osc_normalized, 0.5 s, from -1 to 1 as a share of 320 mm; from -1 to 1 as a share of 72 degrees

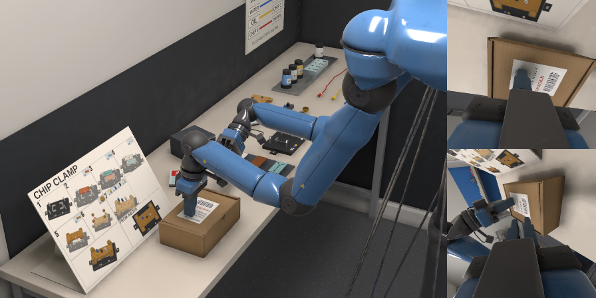R 563 12 143, 2 84 -55, 3 -55 -84, 14. L 573 167 89, 12 0 -99, 1 -100 0, 0. Base. Camera -272 1492 1160, 42 -77 -48, -88 -48 -1

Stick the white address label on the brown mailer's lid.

[0.000, -0.095, 0.074, 0.000, 0.000, 0.000, 0.69, 0.000, -0.104, -0.015, 0.000, 0.000, 0.000, 1.00, 0.000, 0.000, 0.000]
